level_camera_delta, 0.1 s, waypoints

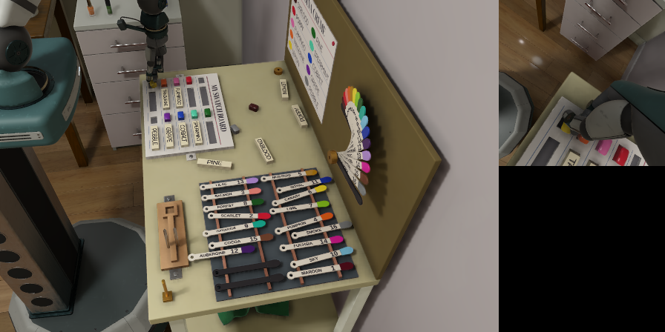R -263 803 1059, 2 79 -61, -3 61 79, 0, tips 40 55 117, 20 44 119, 5 40 64. Base. Camera 1633, 1 75 67, 100 -2 0

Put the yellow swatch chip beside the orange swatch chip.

R501501500500500500500t497500500i500501501m500500500 B500500500
